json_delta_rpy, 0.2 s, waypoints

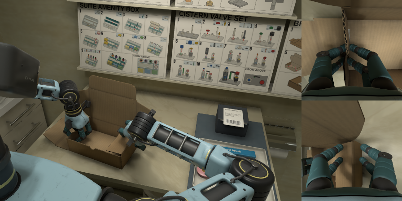R 528 -77 71, 60 31 -74, -14 -87 -48, 39, tips 19 -27 131, 19 28 131, -19 28 131, -19 -31 131. L 524 137 17, 9 -4 -100, -17 -98 2, 0, tips 19 0 129, 19 -14 129, -19 -21 128, -19 -6 126. Base. Camera -146 -289 690, 82 18 -55, 24 -97 2

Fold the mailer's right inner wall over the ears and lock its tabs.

{"right": {"position": {"x": 1.9, "y": 6.6, "z": -6.9}, "rotation": {"roll": -12.2, "pitch": 0.3, "yaw": -0.8}, "grip": 0.25, "thumb": {"thumb_x": 0.0, "thumb_y": 3.4, "thumb_z": -2.0}, "index": {"index_x": 0.0, "index_y": -7.4, "index_z": -2.0}, "middle": {"middle_x": 0.0, "middle_y": -6.5, "middle_z": -2.0}, "ring": {"ring_x": 0.0, "ring_y": 9.2, "ring_z": -1.5}}, "left": {"position": {"x": -0.4, "y": -0.5, "z": -7.2}, "rotation": {"roll": -0.7, "pitch": 0.3, "yaw": 0.2}, "thumb": {"thumb_x": 0.0, "thumb_y": -7.7, "thumb_z": -3.9}, "index": {"index_x": 0.0, "index_y": 12.4, "index_z": -4.9}, "middle": {"middle_x": 0.0, "middle_y": 8.8, "middle_z": -1.5}, "ring": {"ring_x": 0.0, "ring_y": -7.8, "ring_z": -4.9}}, "base": {"forward": -0.1, "left": -0.1, "turn_left": 0.0}}
